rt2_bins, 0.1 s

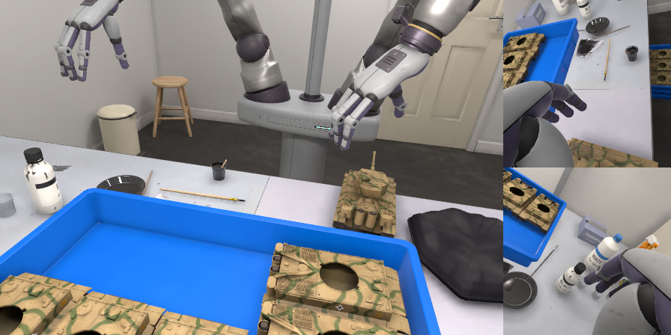R 570 -349 246, 0 0 -100, 100 -9 0, 106, tips 16 -12 136, 28 115 137, 5 116 138, -18 116 134. L 500 212 187, -28 6 -96, -66 72 24, 106, tips 17 17 131, 29 -123 131, 5 -127 129, -19 -131 124. Camera 1139 213 412, -82 -30 -48, -36 93 3

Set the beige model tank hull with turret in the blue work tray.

0 128 128 128 128 128 128 0 128 128 128 128 128 128 128 128 128 128 128 128 129 131 124 123 130 116 0 128 128 128 128 128 128 128 128 128 128 128 128
